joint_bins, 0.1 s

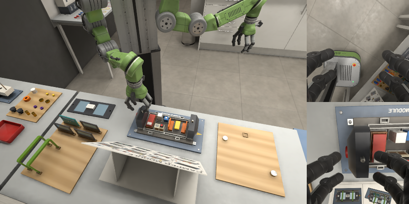R joints -18 -34 71 76 119 149 77, 396 -93 144, 1 0 -100, 50 87 0, 47, tips 19 -31 146, 18 31 146, -18 31 146, -18 -31 146. L joints 80 -23 87 50 119 149 -139, 150 590 200, 0 0 -100, 100 5 0, 69, tips 18 43 147, 18 -42 146, -18 -42 147, -18 42 146. Torso joints 823. Base. Camera 943 -116 776, -66 11 -74, 24 97 -6

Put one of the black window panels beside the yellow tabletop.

128 128 128 128 128 128 128 94 128 128 128 128 128 128 128 128 128 128 128 128 128 129 127 128 128 128 128 141 128 128 128 128 128 128 128 128 128 128 128 128 128 128 131 124
